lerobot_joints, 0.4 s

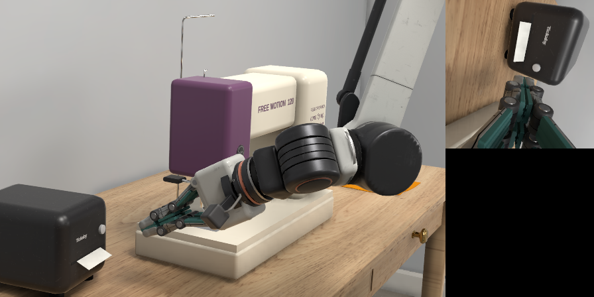R joints -6 37 162 -53 55 157, 661 -102 103, 63 -60 -50, 37 -33 87, 0. Torso joints 16. Camera 857 902 433, -27 -94 -21, -96 27 4
{"j1.pos": -5.8, "j2.pos": 37.3, "j3.pos": 161.9, "j4.pos": -53.1, "j5.pos": 55.3, "j6.pos": 156.5, "grip.pos": 0, "t1.pos": 16.2}

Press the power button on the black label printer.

{"j1.pos": -4.4, "j2.pos": 39.2, "j3.pos": 162.0, "j4.pos": -52.5, "j5.pos": 54.2, "j6.pos": 155.4, "grip.pos": 0, "t1.pos": 16.2}
